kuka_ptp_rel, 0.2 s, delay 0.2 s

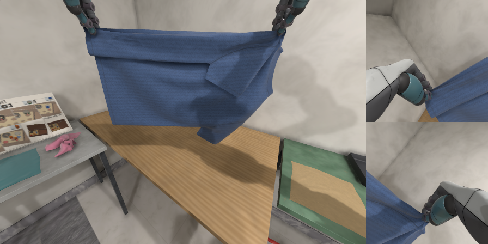R joints 140 59 -57 109 58 -82 37, 758 -315 579, 57 -9 -82, 82 8 57, 0, tips 21 47 154, 30 63 155, 6 61 155. L joints 150 60 -69 112 61 -79 50, 746 285 577, 57 1 -82, -82 -1 -57, 0, tips 22 -46 153, 30 -64 155, 6 -61 153. Torso joints 292. Base. Head 0 28. Camera 266 0 489, 88 0 -47, 0 -100 0

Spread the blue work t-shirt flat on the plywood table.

R: PTP_REL {A1 -0.01, A2 -0.05, A3 -0.02, A4 -0.03, A5 -0.03, A6 0.00, A7 0.00}
L: PTP_REL {A1 -0.03, A2 0.02, A3 -0.01, A4 -0.03, A5 0.00, A6 0.05, A7 -0.02}
SET_base({forward 8.8, left 28.5, turn_left -2.08})
